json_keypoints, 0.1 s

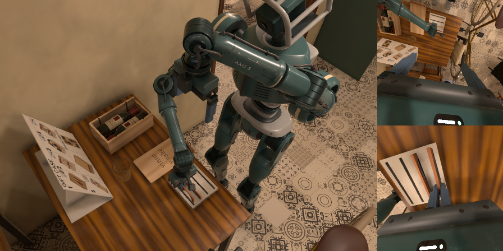R 446 11 820, 1 0 -100, 100 -3 1, 5. L 475 78 1420, 0 0 -100, 0 100 0, 110. Base. Camera 848 471 2025, -41 -45 -79, -77 64 4
{"right": {"points": [444.4, 11.0, 939.8, 433.3, 11.7, 819.6, 458.5, 11.0, 819.9]}, "left": {"points": [475.1, 78.4, 1540.3, 475.1, 143.4, 1420.3, 475.1, 13.4, 1420.3]}, "base": [0.0, 0.0, 0.000]}

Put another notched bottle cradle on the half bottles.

{"right": {"points": [448.5, -2.2, 990.8, 439.2, -0.3, 870.7, 458.9, -4.5, 870.8]}, "left": {"points": [474.9, 78.3, 1540.4, 474.9, 143.3, 1420.3, 475.0, 13.3, 1420.4]}, "base": [0.1, 0.0, 0.000]}
